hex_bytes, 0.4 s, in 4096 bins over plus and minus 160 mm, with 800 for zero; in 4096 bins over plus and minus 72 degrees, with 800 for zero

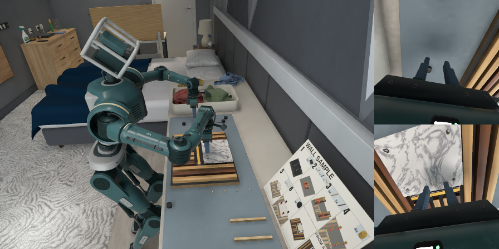R 61 764 992, 1 100 0, 2 0 -100, 35. L 7 762 1345, 1 100 0, 2 0 -100, 35. Base. Camera 858, -3 53 85, 100 5 0

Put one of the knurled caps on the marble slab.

548C21856800800800AE851974F9037FD7FF7F9AE8800800800
